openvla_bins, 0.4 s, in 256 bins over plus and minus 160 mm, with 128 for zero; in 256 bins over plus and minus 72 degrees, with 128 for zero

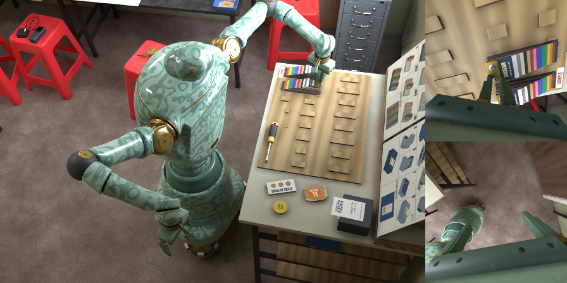R -113 320 1595, 9 57 82, -51 73 -45, 110. L 474 -283 2135, 9 57 82, -75 -50 44, 16. Base. Camera 1701, -9 -57 -82

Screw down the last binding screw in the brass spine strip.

128 128 128 128 128 128 255 129 128 128 122 89 73 15 128 128 128
